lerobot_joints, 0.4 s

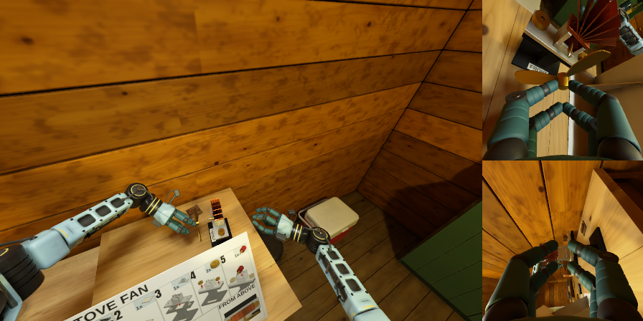R joints 12 13 -18 70 -69 54 -100, 528 -30 128, 40 92 -6, -7 -3 -100, 13, tips 19 -14 131, 19 15 131, -19 15 131, -19 -15 131. L joints 43 53 -61 71 -58 74 -134, 470 221 122, -11 -78 -62, -62 -43 65, 11, tips 19 14 129, 19 -13 129, -19 -5 126, -19 5 126. Torso joints 851. Base. Camera 140 8 714, 78 5 -62, 7 -100 0
{"right_j1.pos": 11.8, "right_j2.pos": 12.8, "right_j3.pos": -18.3, "right_j4.pos": 69.9, "right_j5.pos": -69.1, "right_j6.pos": 54.2, "right_j7.pos": -99.6, "right_grip.pos": 11, "right_thumb_x.pos": 18.6, "right_thumb_y.pos": -13.8, "right_thumb_z.pos": 131.0, "right_index_x.pos": 18.6, "right_index_y.pos": 14.9, "right_index_z.pos": 131.1, "right_middle_x.pos": -18.6, "right_middle_y.pos": 14.9, "right_middle_z.pos": 131.1, "right_ring_x.pos": -18.6, "right_ring_y.pos": -14.9, "right_ring_z.pos": 131.1, "left_j1.pos": 43.2, "left_j2.pos": 52.5, "left_j3.pos": -60.6, "left_j4.pos": 70.9, "left_j5.pos": -58.4, "left_j6.pos": 73.9, "left_j7.pos": -134.1, "left_grip.pos": 10, "left_thumb_x.pos": 18.7, "left_thumb_y.pos": 14.1, "left_thumb_z.pos": 129.2, "left_index_x.pos": 18.6, "left_index_y.pos": -12.9, "left_index_z.pos": 128.9, "left_middle_x.pos": -18.6, "left_middle_y.pos": -5.3, "left_middle_z.pos": 126.4, "left_ring_x.pos": -18.6, "left_ring_y.pos": 5.4, "left_ring_z.pos": 126.3, "t1.pos": 851.4, "forward.pos": 0.0, "left.pos": 0.0, "turn_left.pos": 0.0}

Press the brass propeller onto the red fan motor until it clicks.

{"right_j1.pos": 11.9, "right_j2.pos": 12.8, "right_j3.pos": -18.7, "right_j4.pos": 70.0, "right_j5.pos": -69.5, "right_j6.pos": 53.6, "right_j7.pos": -98.8, "right_grip.pos": 12, "right_thumb_x.pos": 18.6, "right_thumb_y.pos": -14.5, "right_thumb_z.pos": 131.2, "right_index_x.pos": 18.6, "right_index_y.pos": 15.5, "right_index_z.pos": 131.5, "right_middle_x.pos": -18.6, "right_middle_y.pos": 15.5, "right_middle_z.pos": 131.5, "right_ring_x.pos": -18.6, "right_ring_y.pos": -15.5, "right_ring_z.pos": 131.5, "left_j1.pos": 41.7, "left_j2.pos": 50.0, "left_j3.pos": -58.6, "left_j4.pos": 70.7, "left_j5.pos": -59.8, "left_j6.pos": 71.2, "left_j7.pos": -148.2, "left_grip.pos": 0, "left_thumb_x.pos": 18.7, "left_thumb_y.pos": -0.6, "left_thumb_z.pos": 122.6, "left_index_x.pos": 18.6, "left_index_y.pos": 9.9, "left_index_z.pos": 117.4, "left_middle_x.pos": -18.6, "left_middle_y.pos": 10.0, "left_middle_z.pos": 117.7, "left_ring_x.pos": -18.6, "left_ring_y.pos": -9.9, "left_ring_z.pos": 117.6, "t1.pos": 851.4, "forward.pos": 0.0, "left.pos": 0.0, "turn_left.pos": 0.0}
